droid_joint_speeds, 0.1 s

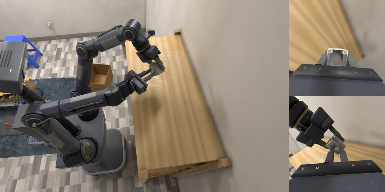R joints 79 -40 87 91 85 31 117, 511 76 1435, 80 57 -16, 57 -82 -6, 18. L joints -16 24 20 42 -23 87 67, 556 112 1428, 51 -31 -80, 54 -60 58, 51. Torso joints 585. Camera 421 -388 2034, 6 49 -87, 99 -13 0

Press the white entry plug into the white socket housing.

[0.00, 0.00, 0.00, 0.00, 0.00, 0.00, 0.00, 0.70, 0.00, 0.00, 0.00, 0.00, 0.00, 0.00, 0.00, 0.62, 0.000]
